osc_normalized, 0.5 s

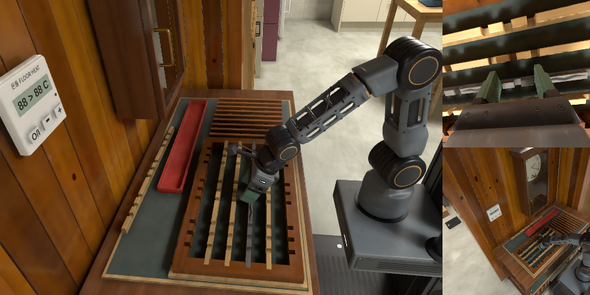R 476 93 828, 44 0 -90, 0 -100 0, 62. Camera 455 761 1488, 11 -79 -61, -99 -12 -3

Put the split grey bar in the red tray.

[-0.001, -0.004, -0.003, 0.013, -0.005, 0.014, -0.04]
